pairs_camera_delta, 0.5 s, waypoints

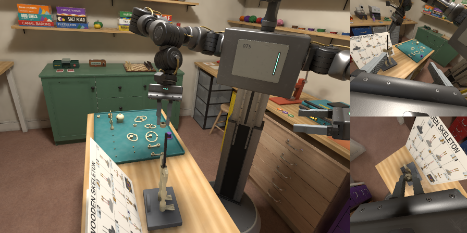R -39 17 707, -8 100 -2, -100 -8 0, 19. L 363 10 611, -82 -5 57, 55 -34 76, 110. Base. Camera 726, 8 -89 -45

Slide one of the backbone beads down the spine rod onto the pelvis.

R: position x=+13 y=+14 z=-15 rotation rx=-0.8 ry=+4.4 rz=+2.3 grip=-9 | L: position x=+0 y=+1 z=+0 | base forward=+0 left=+0 turn_left=+0.0
